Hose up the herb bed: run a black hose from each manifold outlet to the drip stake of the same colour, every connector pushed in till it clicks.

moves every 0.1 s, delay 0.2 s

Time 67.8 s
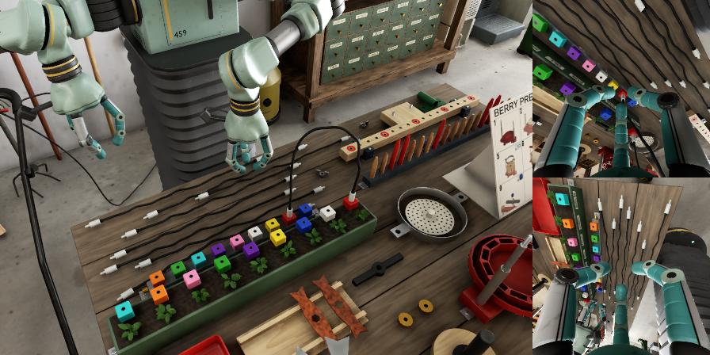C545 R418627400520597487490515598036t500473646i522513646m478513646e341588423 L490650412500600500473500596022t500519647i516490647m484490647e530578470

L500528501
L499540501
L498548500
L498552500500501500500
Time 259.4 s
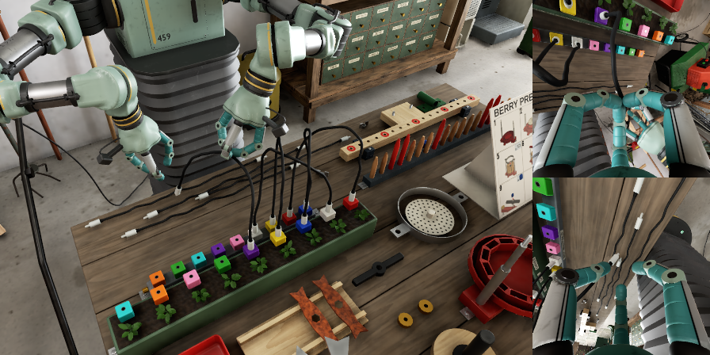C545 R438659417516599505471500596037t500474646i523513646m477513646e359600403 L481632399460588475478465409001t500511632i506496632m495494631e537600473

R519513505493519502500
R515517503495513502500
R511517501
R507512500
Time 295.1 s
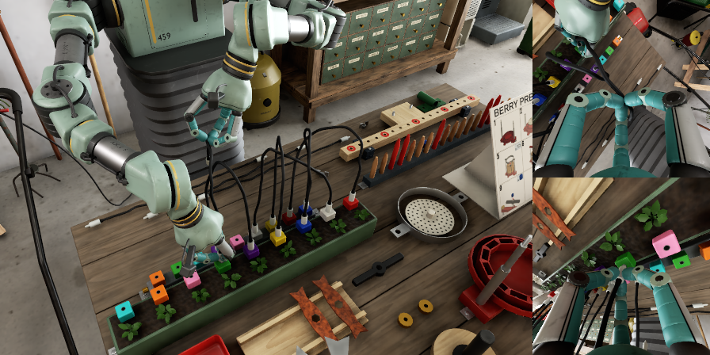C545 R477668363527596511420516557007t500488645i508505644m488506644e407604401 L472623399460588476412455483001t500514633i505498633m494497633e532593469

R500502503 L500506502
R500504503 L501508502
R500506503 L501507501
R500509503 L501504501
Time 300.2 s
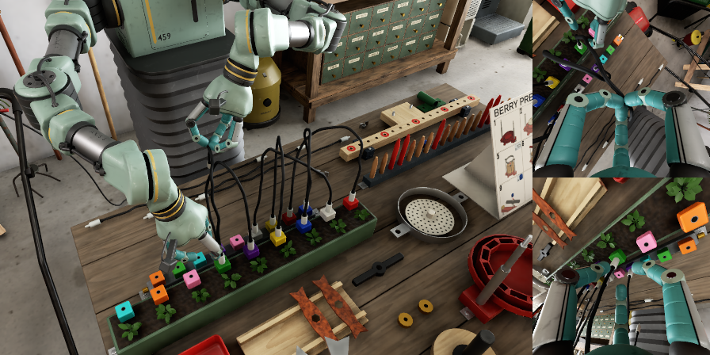C545 R469659360525596512420514559037t500473647i523513646m477513646e402598400 L472627399460588476412455483001t500514633i505498633m494497633e532595470

R441473509505505504500 L496498499507485504500
R441479522505505503500 L494498498508481505500
R440484533505504503500 L493497498509479505500
R441487539504503503500 L493497498509478506500
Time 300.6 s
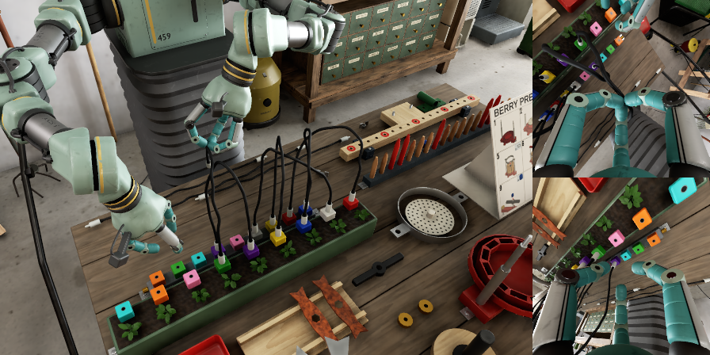C545 R450649360523596516423508563037t500473647i523513646m477513646e384591399 L471626398460588476417454468001t500514633i505498633m494497633e531596469

R442488542504503503500 L493497498510478506500
R446488545504504503500 L494497498510478506500
R451488549505504503500 L494497498510478506500
R459488555506504504500 L494497498510478506500
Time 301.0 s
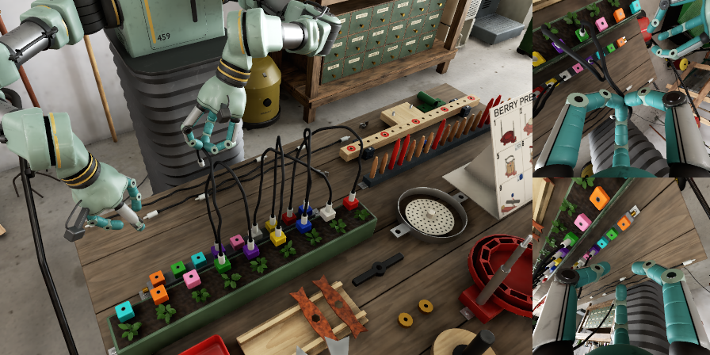C545 R431645371521596519425503566037t500473647i523513646m477513646e361589402 L469626397460588476430454445001t500514633i505498633m494497633e528596467

R466488561506504504500 L494497498510478506500
R471488565506505504500 L494498498510478506500
R474488566506505504500 L494498498510478506500e488505493
R476488563506505504500 L493498498510478506500e488506494
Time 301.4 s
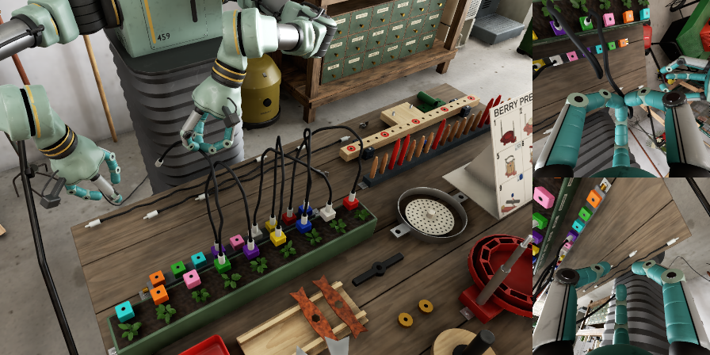C545 R419642389518595524429496570037t500473647i523513646m477513646e346589408 L467625395460588476449457426001t500514633i505498633m494497633e526597466

R479489557506504504500 L493497498509478506500e488505493
R485492542505503503500 L495497498508481505500e490504495
R491495526503502502500 L496497499506485504500
hold
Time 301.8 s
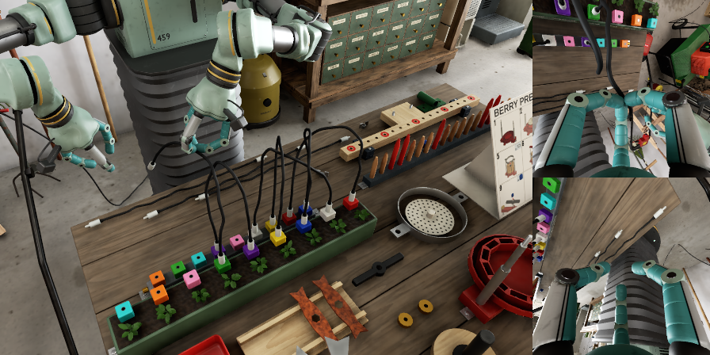C545 R412639407516595528432490573037t500473647i523513646m477513646e336589414 L465625394460588476470463412001t500514633i505498633m494497633e523598464

hold
L500499501
L500499501500499500500
hold
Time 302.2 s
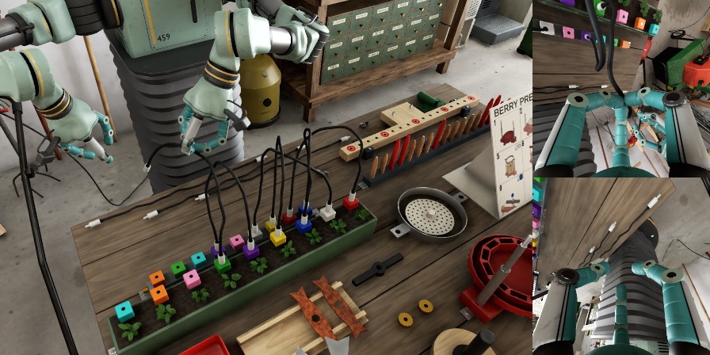C545 R411639410515594529433488573037t500473647i523513646m477513646e335589415 L464625394460588476478465409001t500514633i505498633m494497633e522599464

hold
hold
hold
L501498502
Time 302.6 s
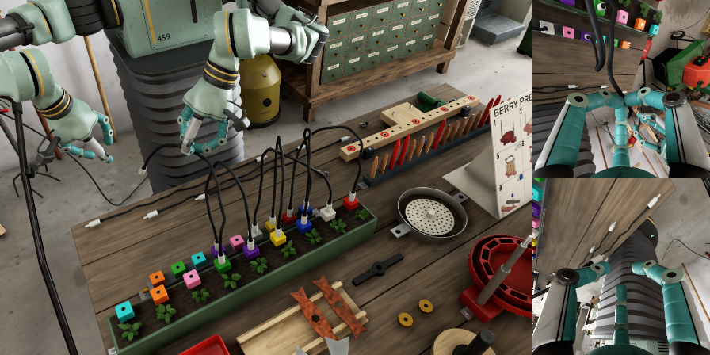C545 R411639410515594529433488573037t500473647i523513646m477513646e335589415 L464625394460588476478465409001t500514633i505498633m494497633e522599464

R501499501 L501498503
hold
hold
hold
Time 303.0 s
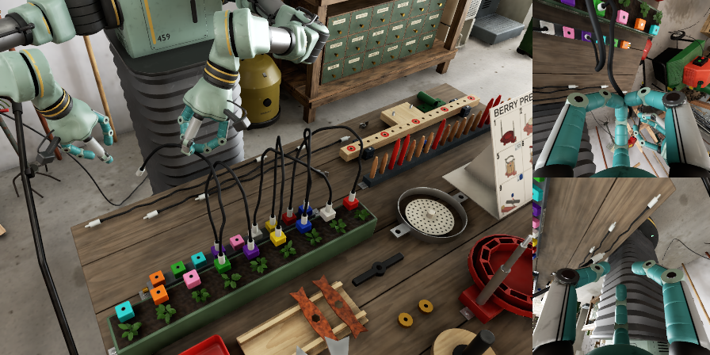C545 R411639410515594529433488573037t500473647i523513646m477513646e335589415 L464625394460588476478465409001t500514633i505498633m494497633e522599464

hold
hold
hold
hold
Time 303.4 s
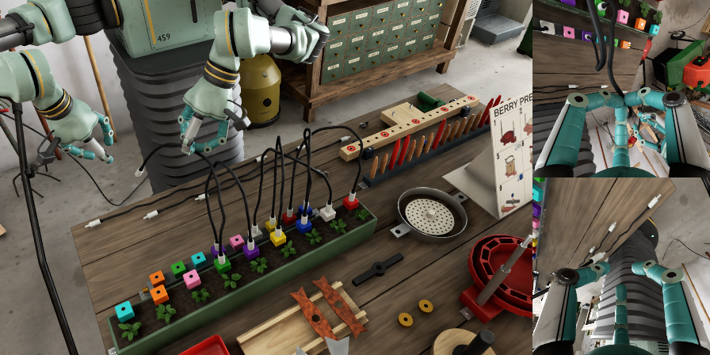C545 R411639409515594529433488573037t500473647i523513646m477513646e335589415 L464625394460588476478465409001t500514633i505498633m494497633e522599464

R504498502499503502500
R508498502498507503500
R514498502496512506500
R518499502495516509500
R521499503494519511500
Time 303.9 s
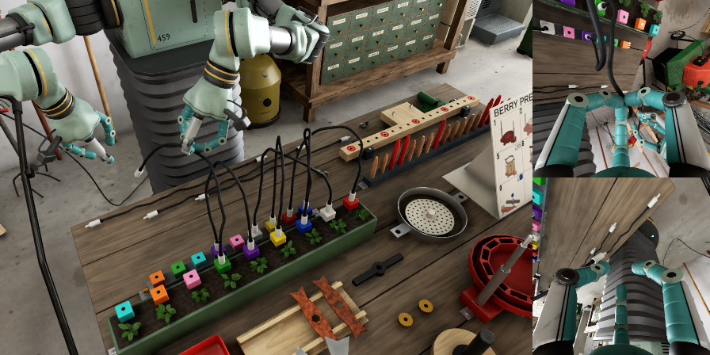C545 R412639409514595527438487577037t500473647i523513646m477513646e337589414 L464625394460588476478465409001t500514633i505498633m494497633e522599464

R523499503494520512500
R523499503493521511500
R523499502493521511500
R523499503493521511500
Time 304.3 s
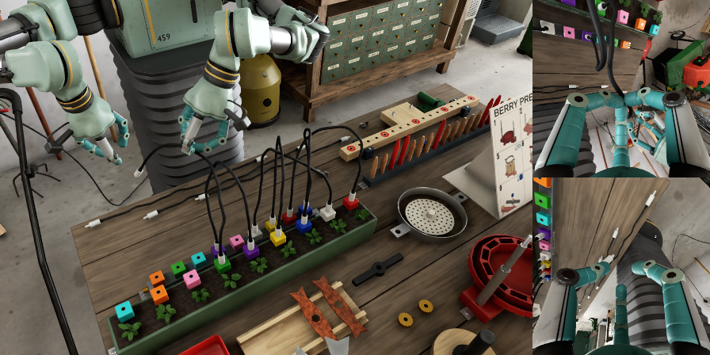C545 R419639410507598519457486589037t500473647i523513646m477513646e345588409 L464625394460588476478465409001t500514633i505498633m494497633e522599464

R523500503494520511500
R522503503494518511500
R519508502495516509500
R514513502496511506500
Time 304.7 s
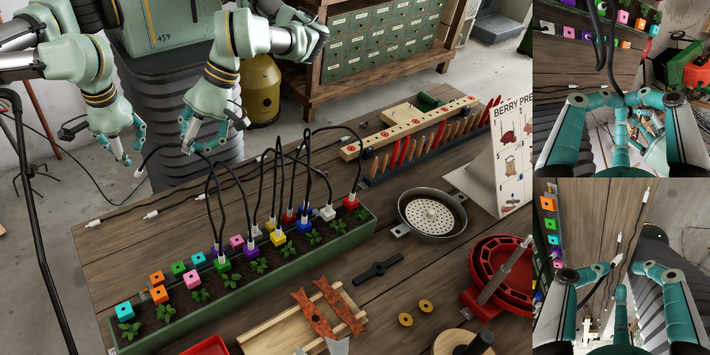C545 R426639410499599511479489597037t500473647i523513646m477513646e356586404 L464625394460588476478465409001t500514633i505498633m494497633e522599464

R508515502
R504512502
hold
R500502502500500500500
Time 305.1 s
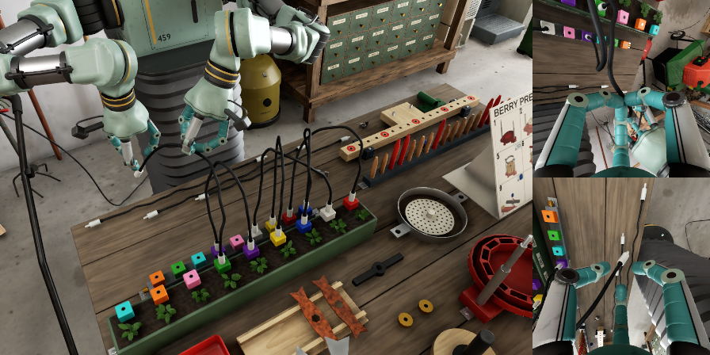C545 R429644410494600508489491599037t500473647i523513646m477513646e362588402 L464625394460588476478465409001t500514633i505498633m494497633e522599464

hold
hold
R500504502500500501500
R499510502499500501500
R498519503498500502500
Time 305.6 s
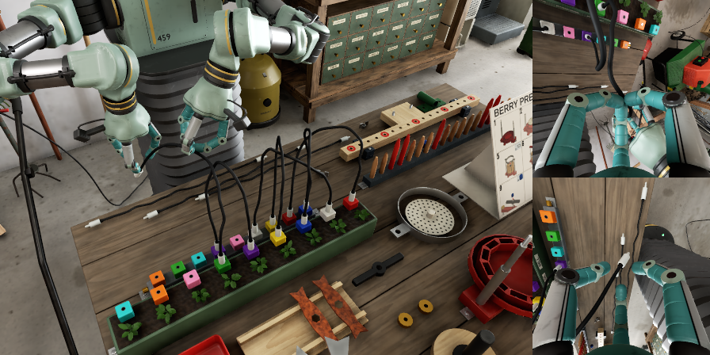C545 R429645410494599508489491599037t500473647i523513646m477513646e362588402 L464625394460588476478465409001t500514633i505498633m494497633e522599464

R498525503498500502500
R498524503
R498519503
hold
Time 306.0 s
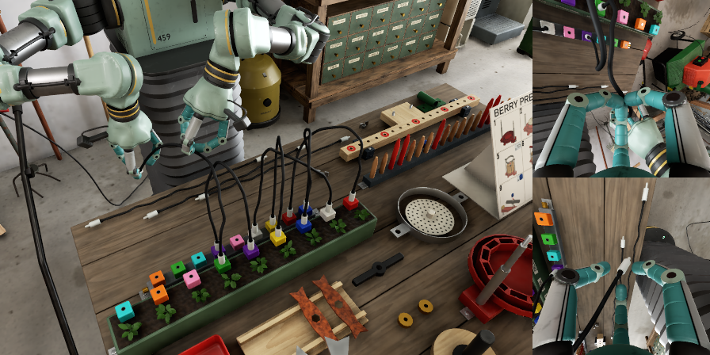C545 R428652410492599507489492599037t500473647i523513646m477513646e363592402 L464625394460588476478465409001t500514633i505498633m494497633e522599464

R499504502
hold
Rt500504500i497498500m503498500
Rt500512500i490494500m510494500
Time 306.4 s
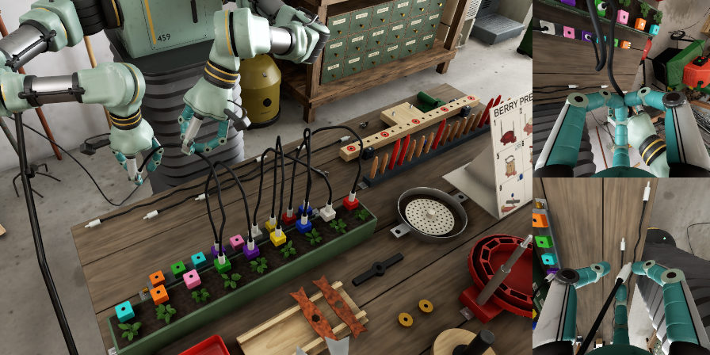C545 R428655410492599507489492599037t500473647i523513646m477513646e362593402 L464625394460588476478465409001t500514633i505498633m494497633e522599464

Rt500508497i490494496m510495496
Rt500502500i498499500m502499500
Rt500501500i498499500m502499500
Rt500513495i485492493m515491493
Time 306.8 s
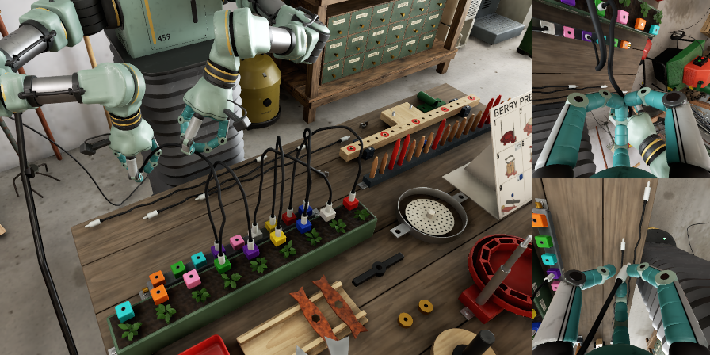C545 R428655410492599507489492599018t500482645i514508645m486508645e362593402 L464625394460588476478465409001t500514633i505498633m494497633e522599464

Rt500502501i499500501m501499501
Rt500504499i495497498m505497498
Rt500514492i484490489m517490488
Rt500522486i474485479m527484478
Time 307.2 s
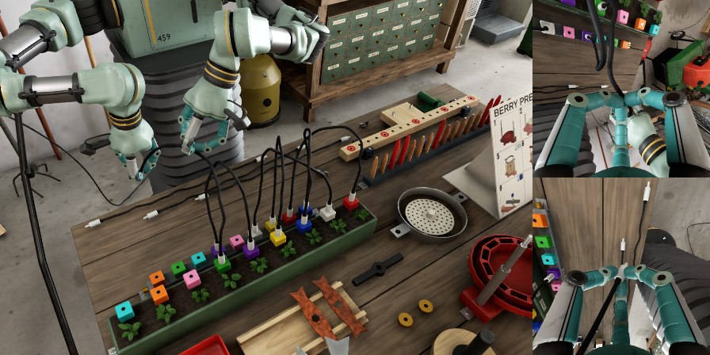C545 R428655410492599507489492599012t500485646i512507645m488507646e362593402 L464625394460588476478465409001t500514633i505498633m494497633e522599464

Rt500523485i474485478m527484477
Rt500524484i472484476m529482475
Ri472483475m529482474
Rt500524484
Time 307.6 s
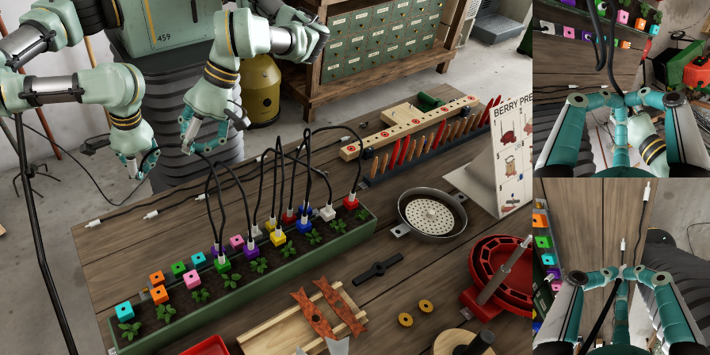C545 R428655410492599507489492599008t500487644i509506644m490507644e362593402 L464625394460588476478465409001t500514633i505498633m494497633e522599464

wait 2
Lt500494496i492504494m508505493
Lt500502498i503497498m497498497
Lt500512500i516490499m485491499
Lt500514500i520488500m481489500
Lt500512500
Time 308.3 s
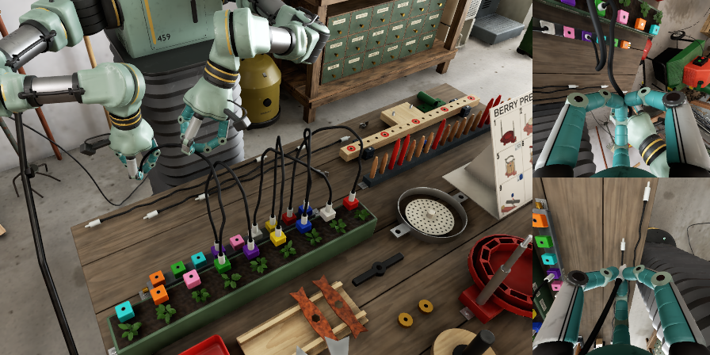C545 R428655410492599507489492599007t500487644i509505644m490507644e362593402 L464625394460588476478465409002t500514633i505498632m494497633e522599464

Lt500505500
Rm528481474
hold
hold
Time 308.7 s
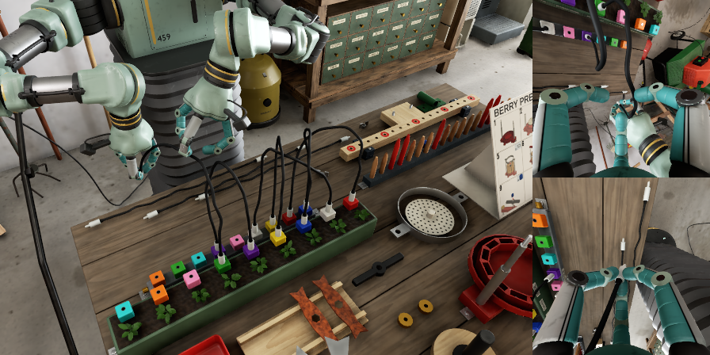C545 R428655410492599507489492599007t500488644i509505644m490507644e362593402 L464625394460588476478465409040t500529633i524486632m476486633e522599464

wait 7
R502500499499501500500 L501496503
R503501495498503498500t500524483i472484475m528480474 L502493504
R506505488495507496500 L506486506
R510510478493511492500 L510478508
R513514470490515490500 L516473511
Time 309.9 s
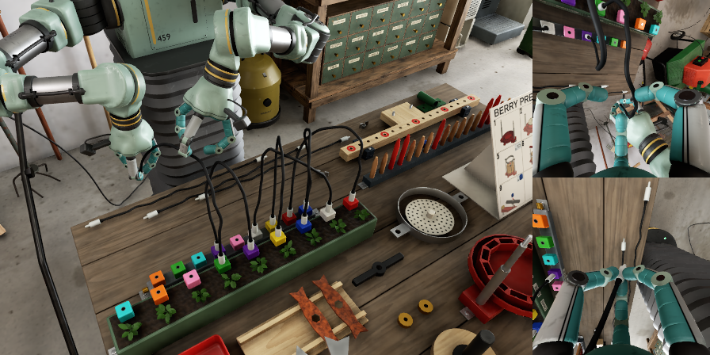C545 R428655409493600506490494599007t500488644i509506643m490506644e362594402 L464624394460588476478465409041t500529633i525486632m475486633e523598464

R515517464489517488500 L524472516
R516517462488519488500 L535476522
R516518462488519487500 L547481529
R517517462488519488500 L554486534500501500500
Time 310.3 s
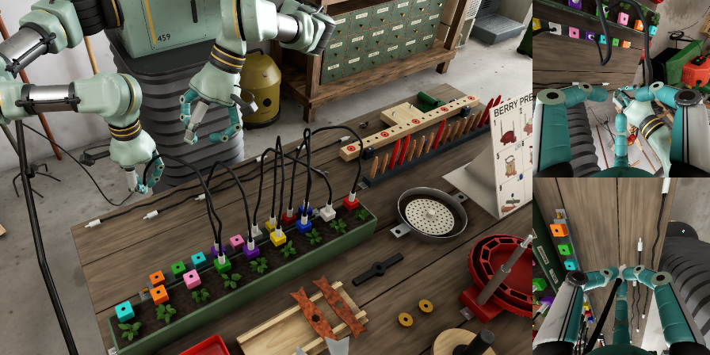C545 R432660400504600497505503600007t500488644i509506643m490506644e360599403 L469617397460588476479465409041t500529633i525486632m475486633e528593467

R518517462488518488500 L556489537500502500500
R520515462489515490500 L548493535500507498500e535499530
R524514462492511492500 L535496531500512496500
R528512462 L522499526499518494500
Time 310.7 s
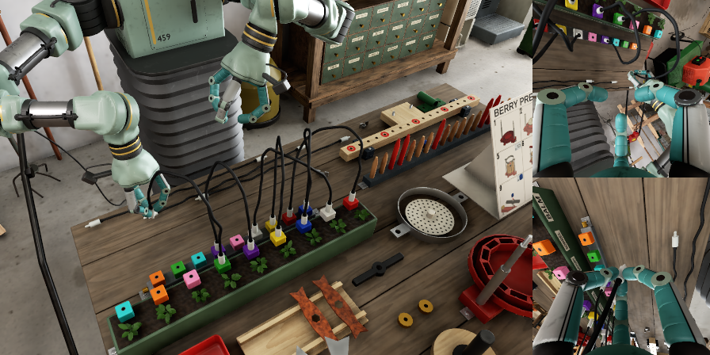C545 R438665387514597483527513596007t500488644i509506643m490506644e360605404 L486612407460588476478465409041t500529633i525486632m475486633e542592477

R530511463e534508493 L513501523498522493500
R528512468499501499500e534507494 L509502522498524493500
R521516477e528508496 L508502522498524493500
R513519487 L507502522498524493500
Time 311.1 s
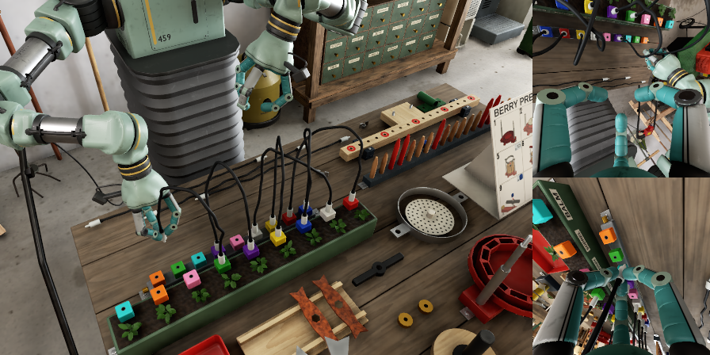C545 R447670375518596477534516593007t500488644i509506643m490506644e368609402 L493612415461590482459466415041t500529633i525486632m475486633e547589482

R506520495m528479475 L507502522498524492500
R502516499 L506502522498524492500
R501510500 L506502521497525492500
R500505501 L507503521498525492500
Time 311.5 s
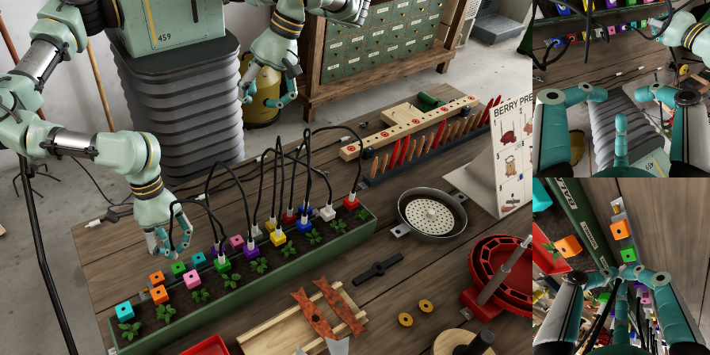C545 R451676370518595476535516592007t500487644i509505643m490506644e372612402 L496613422465593489436468430041t500529633i525486632m475486633e549586485

L507502521498525493500
L507502522498524493500
L507502522497524493500
L507503522497524492500
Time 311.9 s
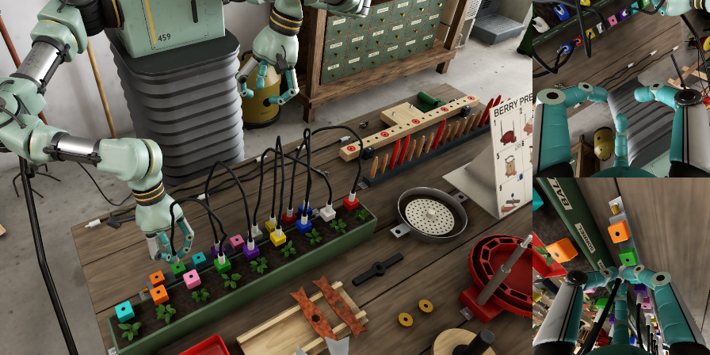C545 R451678370518595476535516592007t500487644i509505643m490506644e373613402 L498615428471596496418473450041t500529633i525486632m475486633e550582487

L507503522497524492500
L506503521498524492500
L506502522498524492500
L506502522498524492500e504493507
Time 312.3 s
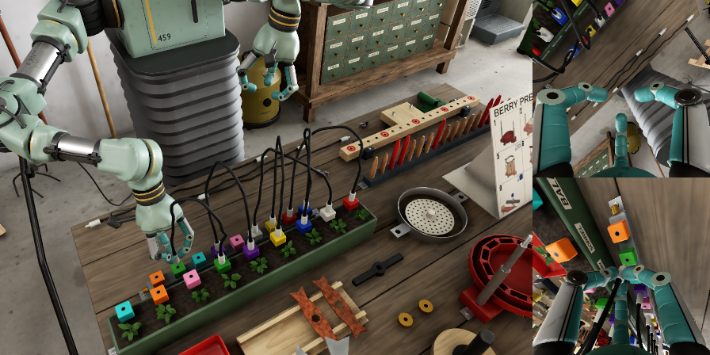C545 R451678370518595476535516592007t500487644i509505643m490506644e373613402 L500616434478598499406479475041t500529633i525486632m475486633e552578490

L506502522498524492500e504494507
L506503522498524493500e504493508
L507503522498524493500e505491510
L507503522498524493500
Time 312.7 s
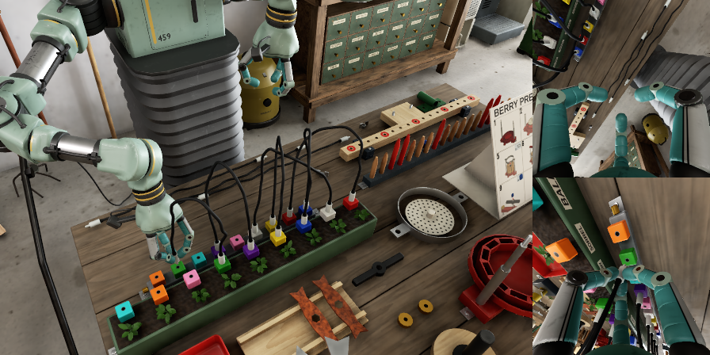C545 R451678370518595476535516592007t500487644i509505643m490506644e372613402 L502617441487599501401487500041t500529633i525486632m475486633e554576493

L506502522498525492500
L506502520498523493500
L505502517498519494500
L503501512498513496500
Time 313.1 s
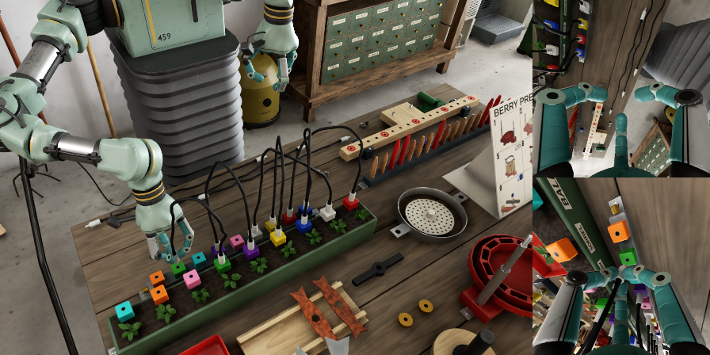C545 R451678370518595476535516592007t500487644i509505643m490506644e373613402 L505618447495600502404495527041t500529633i525486632m475486633e555572497

hold
hold
Rt499525483i473484476m528479474 L500499502
hold
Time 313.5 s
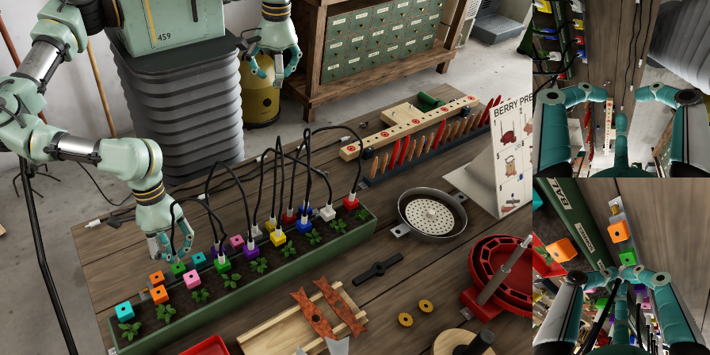C545 R451678370518595476535516592007t500487644i509505643m490506644e373613402 L506619451500600500408500540041t500529633i525486632m475486633e556571498

L500499502
hold
R500500502
R499503502500500501500
R499506502501500501500
R499509501
R500510501
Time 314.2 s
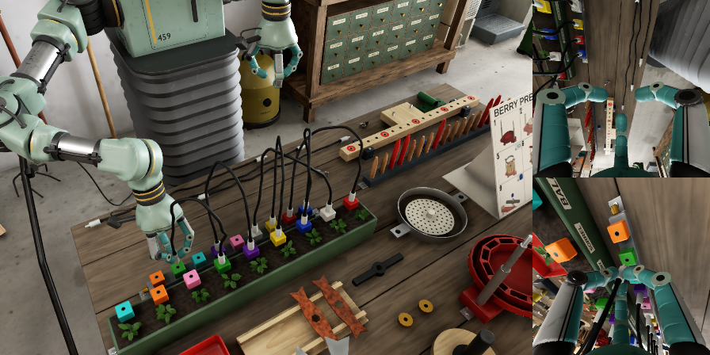C545 R451679370518595476535517592007t500487644i509505643m490506644e373613402 L506619451500600500408500540041t500529633i525486632m475486633e556571499

R500510501
R500508501
R499505501
hold
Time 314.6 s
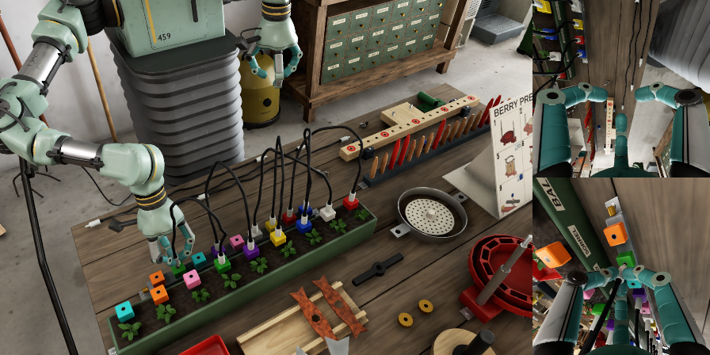C545 R451682370518596477534516593007t500487644i509505643m490506644e373615402 L506619451500600500408500540041t500529633i525486632m475486633e556571499

R500503501
hold
Rt499525483i474484477
hold
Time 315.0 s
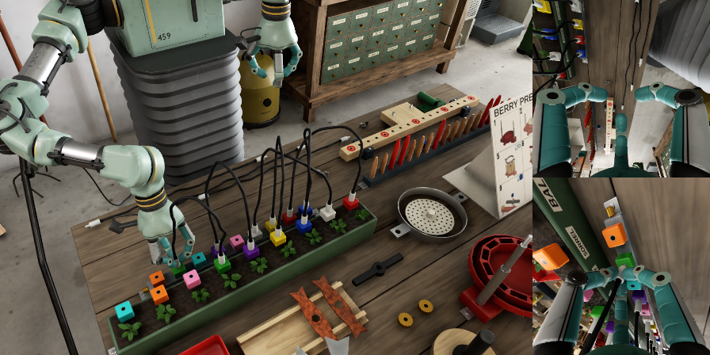C545 R451683370518596477534516592007t500487644i509505643m489506644e373615402 L506619451500600500408500540041t500529633i525486632m475486633e556571499

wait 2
R499503501
R499505501
R499507501
R499509501
R499512501
R499513501
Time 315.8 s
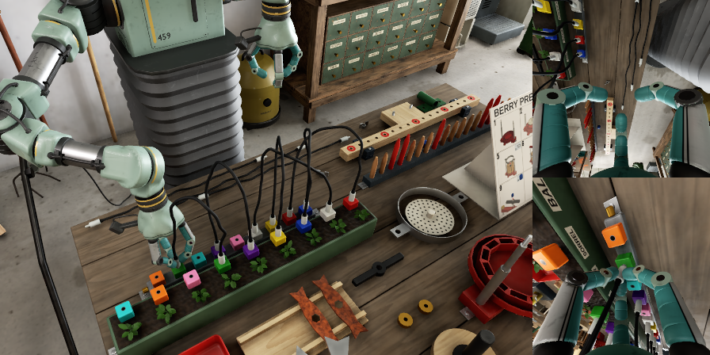C545 R451683370518596477534516592007t500487644i509505643m489506644e373616403 L506619451500600500408500540041t500529633i525486632m475486633e556571499

R498515501t499525483i474485478m529479473
R498516501t500524484i472484475m530483474
R498517501
hold
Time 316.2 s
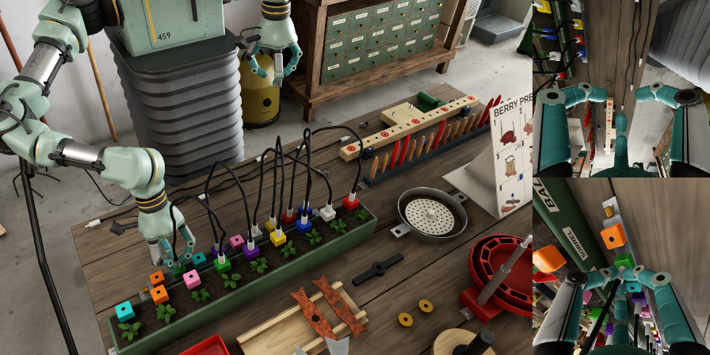C545 R451684370518595476535516592007t500487644i508505643m489505643e373616403 L506619451500600500408500540041t500529633i525486632m475486633e556571498

hold
hold
hold
R499510501
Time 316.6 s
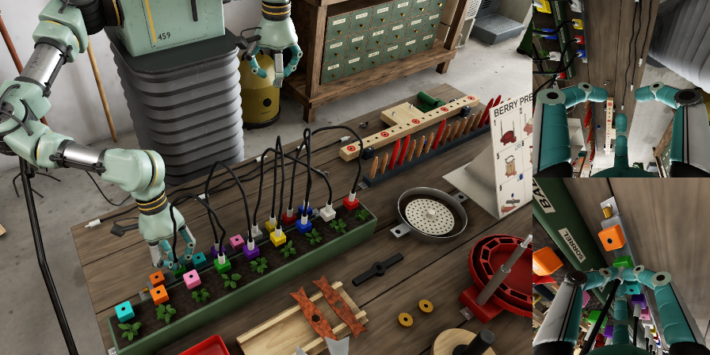C545 R451685370518595476535516592007t500487644i508505642m489505643e374617403 L506619451500600500408500540041t500529633i525486632m475486633e556571498

R499508501
R499504501
R500501501
R500498501
R500497501
R500497501
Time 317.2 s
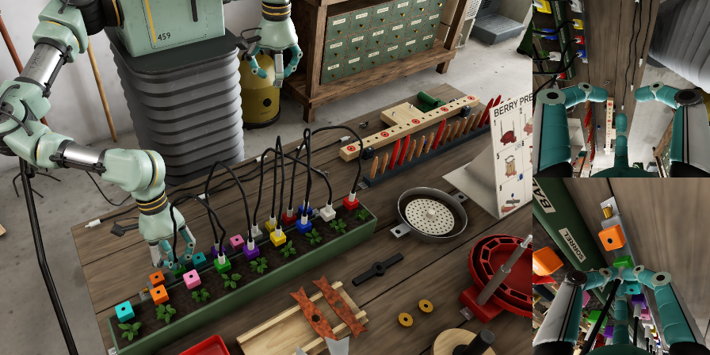C545 R451685370518596477535516592007t500487644i509505643m489506643e374617403 L506619451500600500408500540041t500529633i525486632m475486633e556571498

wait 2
Rt500513493i484491489m517490489
Rt500499500i499500500m501500500
Rt500499500i501501500m499500500
Rt500498500i502501500m498501500
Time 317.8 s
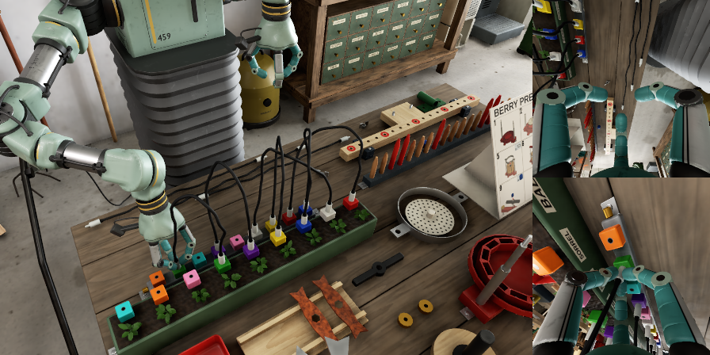C545 R451685370518596477534516593010t500485644i510506644m488506644e374616403 L506619451500600500408500540041t500529633i525486632m475486633e556571499

Rt500497499i503501499m498501499
Rt500497500i503502500m497501500
Rt500498500m498501500
Rt500498501i504503501m497502501
Rt500496502i506503502m496503502
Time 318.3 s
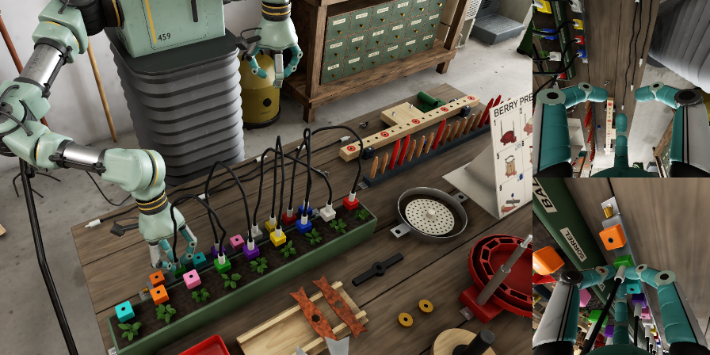C545 R451685370518596477534516593017t500482644i513508643m486508644e373616403 L506619451500600500408500540041t500529633i525486632m475486633e556571499

Rt500496502i506503502m495503502
Rt500496501i505502502m496503502
hold
Ri502501501
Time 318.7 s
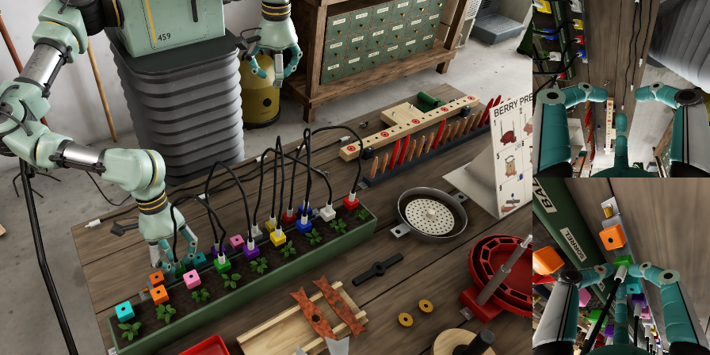C545 R451685370518596477534516593028t500478646i519511646m481511646e373616403 L506619451500600500408500540041t500529633i525486632m475486633e556571499

hold
R500497501 L501499502500501500500t500494500i497502501m504502500
R499493502m499500500 L505502505500503500500t500493500i491505501
R498486503t500497500i502501500m497501500 L511507510500506500500i496502500m505503500
R494477508 L520513517500510500500t500497500i495503500m505503500
R489469515i502501500m498501500 L527519524500513500500t500498500i497502500m504503500
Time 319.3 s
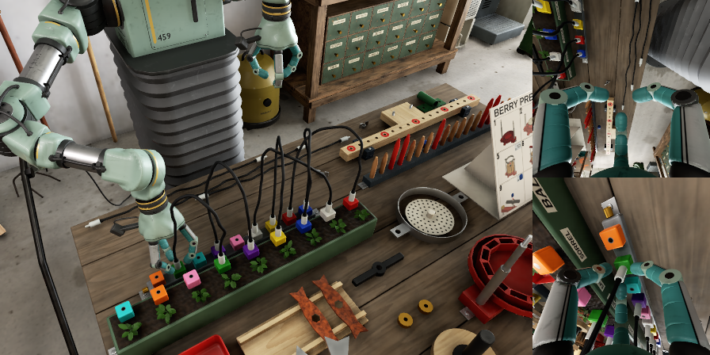C545 R451684370518596477534516593032t500476646i521512646m479512646e373616403 L506619451500600500409500542032t500523633i521488633m478487633e557571500

R481464524 L533522528500516500500t500498500m503502500
R474462532 L535524530500517500500t500500499i497501499m502501499
R469460537 L535524530500518500500t500497498i494503497m506503497
R465459541 L534524529500518500500t500499499i498501499m502501499
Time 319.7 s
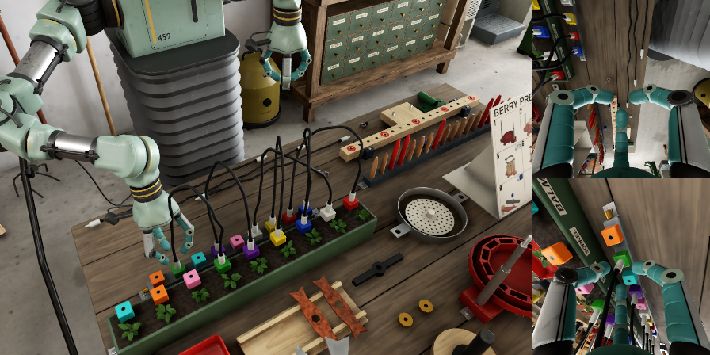C545 R447675374518596477534516593037t500473646i523513647m477513646e366610403 L515625458500600500416500554024t500520633i517490633m482490633e563575510

R464456543 L534524529500517500500t500497499i496502498m504502498
R465455544500499501500 L534524529500517500500t500500501i503498501m498499501
R472451541501494501500 L535524529500517500500
R480449537501489502500 L535524529500517500500
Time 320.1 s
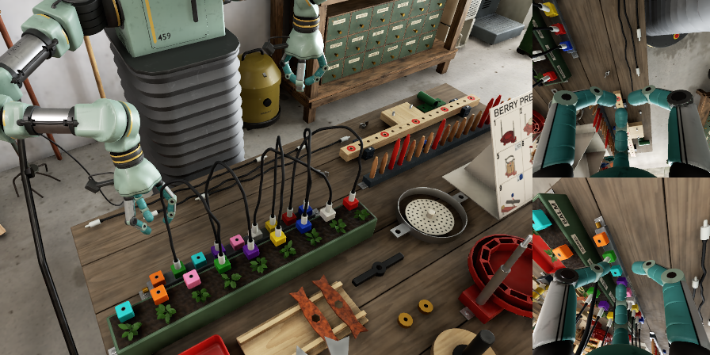C545 R437663386518596476535516592037t500473646i523513647m477513646e354603405 L525633466500600500427500569017t500518631i513492631m486492631e568579524

R489446532501482502500 L535524529500518500500
R496444529501478503500 L535524529500518499500
R500443527501475503500 L535524529500518499500
R502444526501475503500e506464499 L534523528500517499500
